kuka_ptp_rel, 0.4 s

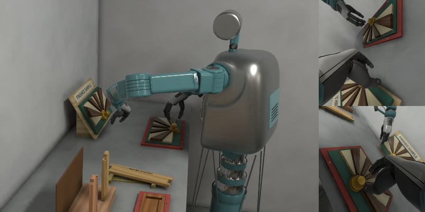R joints 47 34 -66 134 31 -80 36, 357 -35 855, 0 0 -100, 68 73 0, 44, tips 13 18 124, 24 78 125, 6 76 125. L joints 98 55 -111 96 117 -33 -91, 542 221 863, 48 -2 -88, 19 98 8, 26, tips 15 -18 124, 15 -75 126, 7 -44 74. Torso joints 272. Base. Camera -404 1533 1529, 45 -83 -34, -86 -50 7

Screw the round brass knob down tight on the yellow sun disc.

R: PTP_REL {A1 4.48, A2 7.20, A3 7.58, A4 -3.24, A5 13.26, A6 4.28, A7 -7.44}
R: SET_thumb({thumb_x 1.4, thumb_y 0.0, thumb_z 0.1})
R: SET_index({index_x 0.3, index_y -1.1, index_z -0.3})
L: PTP_REL {A1 -0.03, A2 0.04, A3 0.03, A4 -0.01, A5 0.04, A6 -0.02, A7 -0.07}
